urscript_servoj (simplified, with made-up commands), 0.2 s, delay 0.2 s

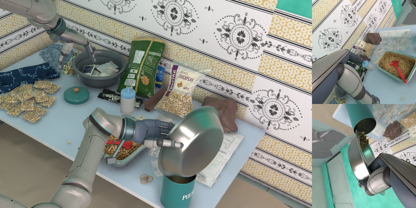R joints 70 42 104 102 -152 -90 -17, 691 -208 329, 68 -72 14, 63 48 -61, 0, tips 14 41 121, 17 53 120, 4 52 123, -12 52 119, -28 63 107. L joints 165 -18 -18 117 66 -30 -41, 542 252 343, 0 0 -100, -100 -9 0, 93, tips 15 10 122, 21 -103 119, 4 -105 123, -13 -106 119, -28 -102 98. Torso joints 384. Camera 224 -919 1095, 38 70 -60, 91 -41 9
right: servoj([1.2301, 0.7377, 1.8094, 1.7727, -2.6484, -1.5681, -0.2922])
right: rq_move(255)
right: set_thumb([0.014, 0.041, 0.121])
right: set_index([0.017, 0.053, 0.120])
right: set_middle([0.004, 0.052, 0.123])
right: set_ring([-0.012, 0.052, 0.119])
right: set_little([-0.028, 0.063, 0.107])
left: servoj([2.8818, -0.3176, -0.3109, 2.0337, 1.1566, -0.5223, -0.7196])
left: rq_move(0)
left: set_thumb([0.015, 0.010, 0.122])
left: set_index([0.021, -0.103, 0.119])
left: set_middle([0.004, -0.105, 0.123])
left: set_ring([-0.013, -0.106, 0.119])
left: set_little([-0.028, -0.102, 0.098])
set_torso([0.384])

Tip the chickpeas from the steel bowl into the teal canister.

right: servoj([1.2290, 0.7259, 1.8045, 1.7691, -2.6620, -1.5900, -0.2819])
right: set_thumb([0.017, 0.077, 0.098])
right: set_index([0.020, 0.037, 0.113])
right: set_middle([0.006, 0.031, 0.109])
right: set_ring([-0.011, 0.047, 0.117])
left: servoj([2.8832, -0.3178, -0.3106, 2.0350, 1.1568, -0.5220, -0.7202])
